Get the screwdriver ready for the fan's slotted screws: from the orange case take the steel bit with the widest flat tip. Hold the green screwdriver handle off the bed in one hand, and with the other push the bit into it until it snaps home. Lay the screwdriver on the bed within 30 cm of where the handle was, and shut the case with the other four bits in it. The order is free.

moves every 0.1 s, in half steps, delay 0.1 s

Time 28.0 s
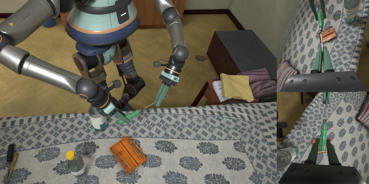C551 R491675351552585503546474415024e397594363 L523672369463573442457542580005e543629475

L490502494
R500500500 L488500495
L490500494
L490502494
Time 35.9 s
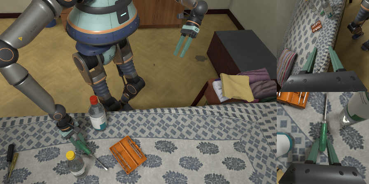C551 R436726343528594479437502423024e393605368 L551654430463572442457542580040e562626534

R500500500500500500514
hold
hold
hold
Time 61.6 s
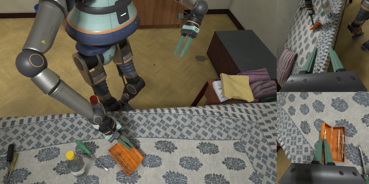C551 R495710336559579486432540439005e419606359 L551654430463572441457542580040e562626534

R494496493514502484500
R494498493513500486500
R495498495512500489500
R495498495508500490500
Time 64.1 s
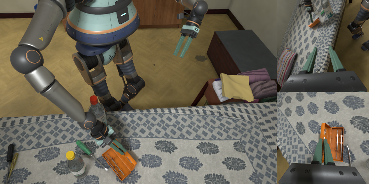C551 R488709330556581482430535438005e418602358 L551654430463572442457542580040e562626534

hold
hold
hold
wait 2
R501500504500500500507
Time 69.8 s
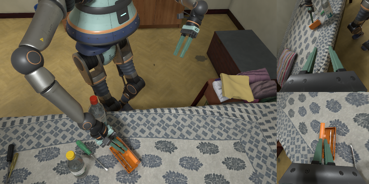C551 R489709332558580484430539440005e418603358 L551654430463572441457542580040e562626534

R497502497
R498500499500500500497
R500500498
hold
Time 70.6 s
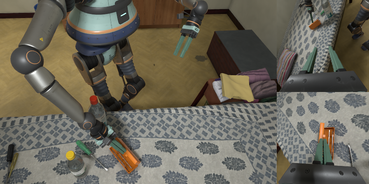C551 R488710331559579486431541440001e419603358 L551653430463572441457542580040e562626534

R496504493511500487513
hold
hold
R500500502
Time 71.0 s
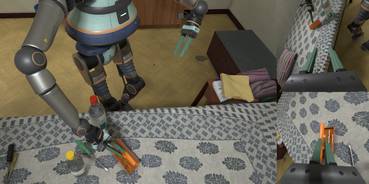C551 R487710330564576490434548442014e420603358 L551654430463572442457542580040e562626534

R500500502500500500512
R503498503
R507496504500500500515
R508496506499500502500
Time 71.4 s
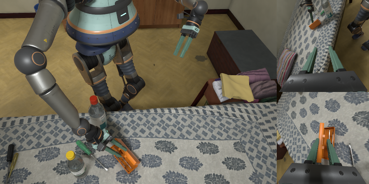C551 R488710330564576490434548442030e420603358 L551654430463572442457542580040e562626534

R508496506
R505498503499500502500
R500504498
R497508497497500503500
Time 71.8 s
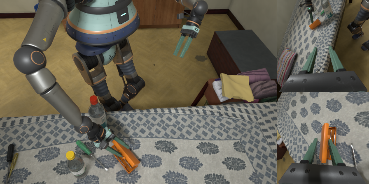C551 R489710331563577489433546442038e420603358 L551654430463572442457542580040e562626534

R495510495495500503500
R493512496497500505500
R492514494497500505500
R497516495495500503500
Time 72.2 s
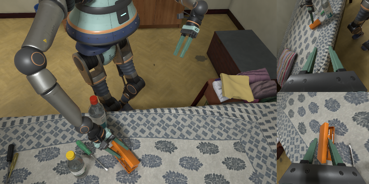C551 R487712330560579487432543441038e421604358 L551654430463572441457542580040e562626534

R495518495495500503500
R495516495497500505500
R497514497497500505500
R498512499
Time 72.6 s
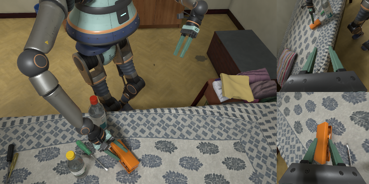C551 R486715329558580485430539439038e421607359 L551654430463572442457542580040e562626534

R495510497499500502500
R492504494
R492498492
R489486490
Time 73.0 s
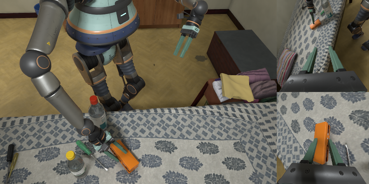C551 R485717328557581484430537439038e422607359 L551654430463572442457542580040e562626534

R492476492498500500478
R496478499495500503500
R499484504491500506463
R501500510490500509500
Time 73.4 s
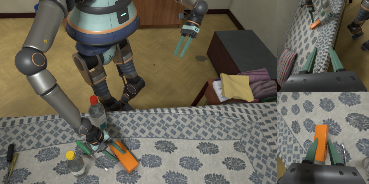C551 R484713327555581482429534438024e417604359 L551654430463572441457542580040e562626534

R500510508488500509500
R497510503
hold
hold
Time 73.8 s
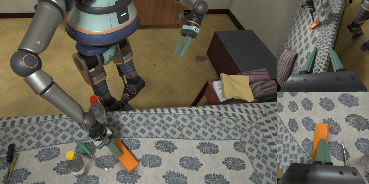C551 R484714328551583476428526436000e413609361 L551654430463572442457542580040e562626534

hold
hold
R504508501
R508516500
R508518500
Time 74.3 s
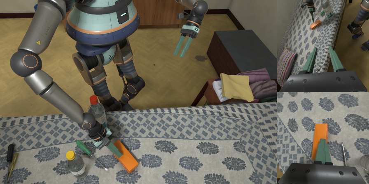C551 R484715328551583476428526436000e415610361 L551654430463572441457542580040e562626534

R504514499
R502514500
R500518502
R499520502500500502500
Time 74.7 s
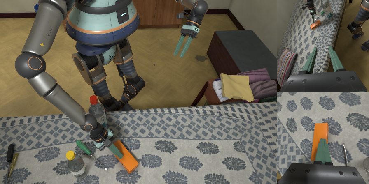C551 R485717328552582476428527436000e416612362 L551653430463572441457542580040e562626534

R499522502
R499520504
hold
hold
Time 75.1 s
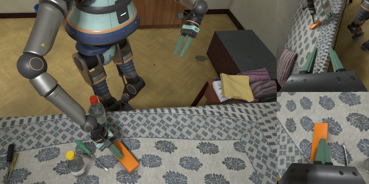C551 R485718328552582475428526436000e416613362 L551653430463572441457542579040e562626534

R499502502
R499482502500500502511
R497456503500500502500
R493436506500500500533
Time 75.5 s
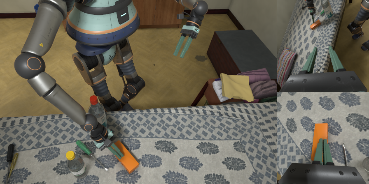C551 R485714328551583476427526436011e414609361 L551654430463572442457542580040e562626534

R490428511
R487424514500500500540e456446499
R484424517
R484430519
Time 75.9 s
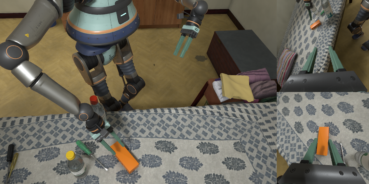C551 R482697331551583475427526436047e404598361 L551653430463572441457542580040e562626534

R487444516
R492458510
R495478505
hold
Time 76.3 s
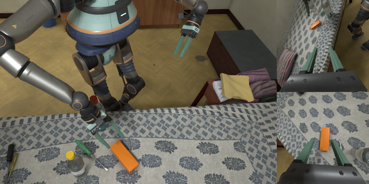C551 R480688333551583475427526437060e397593363 L551654430463572441457542580040e562626534

hold
hold
hold
hold
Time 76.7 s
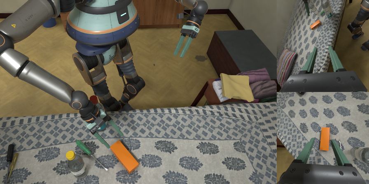C551 R480688333551583475427526437060e397593363 L551654430463572442457542580040e562626534

hold
hold
hold
hold
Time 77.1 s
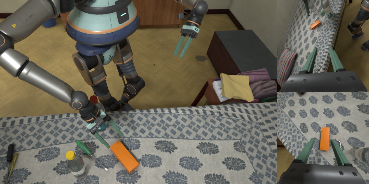C551 R480688333551583475427526437060e397593363 L551654430463572442457542580040e562626534

done
